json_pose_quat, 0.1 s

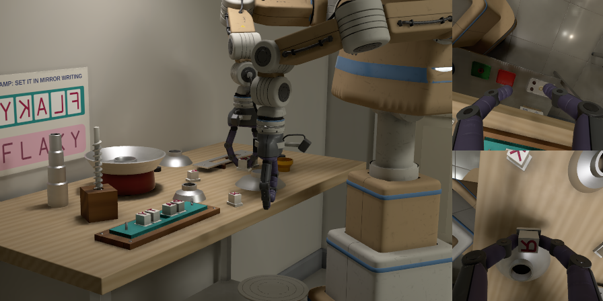R 357 -174 868, 0 1 -100, 72 -69 -1, 21, tips 0 -18 146, 0 20 146. L 443 173 867, 0 0 -100, 58 81 0, 41, tips 0 29 146, 0 -28 146. Base. Camera 1050 1476 1280, -35 -91 -21, -93 36 1
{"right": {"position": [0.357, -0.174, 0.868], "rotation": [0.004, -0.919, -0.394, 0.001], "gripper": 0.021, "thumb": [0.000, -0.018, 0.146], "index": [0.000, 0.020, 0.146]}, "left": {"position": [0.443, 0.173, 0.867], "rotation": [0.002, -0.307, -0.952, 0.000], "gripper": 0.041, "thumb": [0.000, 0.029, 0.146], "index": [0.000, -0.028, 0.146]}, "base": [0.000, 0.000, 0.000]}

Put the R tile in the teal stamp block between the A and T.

{"right": {"position": [0.356, -0.175, 0.868], "gripper": 0.006, "thumb": [0.000, -0.007, 0.142], "index": [0.000, 0.004, 0.140]}, "left": {"position": [0.442, 0.172, 0.867], "index": [0.000, -0.028, 0.147]}, "base": [0.034, 0.028, -0.037]}
